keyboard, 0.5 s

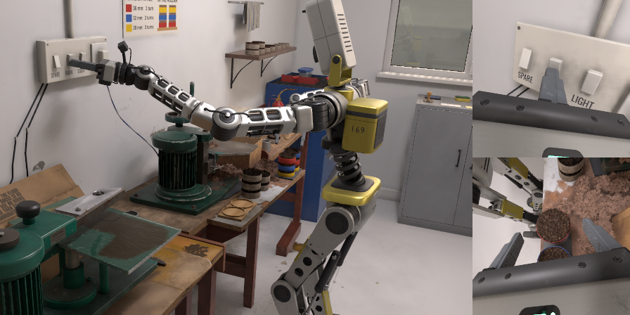R 265 591 2143, -14 77 -63, -97 0 23, 100. L -475 211 1543, -98 -17 -11, -11 0 99, 0. Base. Camera 1518, 2 30 95, 100 -5 0

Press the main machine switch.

L> d12 s4
